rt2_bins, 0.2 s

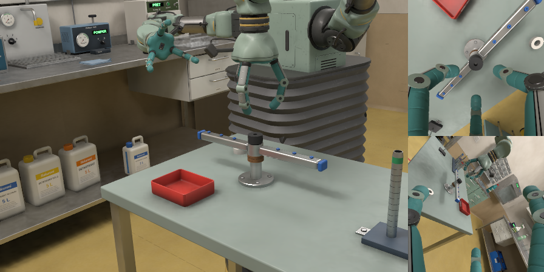R 425 -102 243, 22 97 -7, 88 -17 44, 142, tips 0 -82 147, 71 41 147, -71 41 147. L 495 348 178, 1 0 -100, -13 -99 0, 57, tips 0 37 147, 32 -18 147, -32 -18 147. Camera 1117 1063 421, -53 -79 -31, -82 58 -5

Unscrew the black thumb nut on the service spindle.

0 128 128 128 128 128 128 0 128 128 128 128 128 128 128 128 128 129 128 117 128 130 128 166 128 125 127 124 131 128 132 131 128
